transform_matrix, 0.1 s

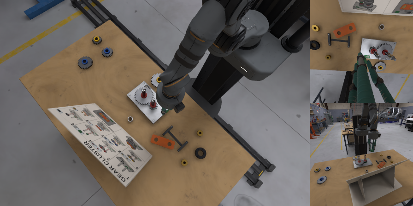R 500 -7 176, 0 0 -100, 77 -64 0, 33. Base. Camera 722 123 953, -24 -22 -94, -74 67 3
matrix: 0.640 0.768 0.001 0.500 0.768 -0.640 0.003 -0.007 0.003 -0.001 -1.000 0.176; gripper: 0.033
base: 0.000 0.000 0.000

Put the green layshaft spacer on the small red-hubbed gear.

matrix: 0.623 0.783 -0.008 0.500 0.783 -0.622 0.004 -0.055 -0.002 -0.008 -1.000 0.176; gripper: 0.025
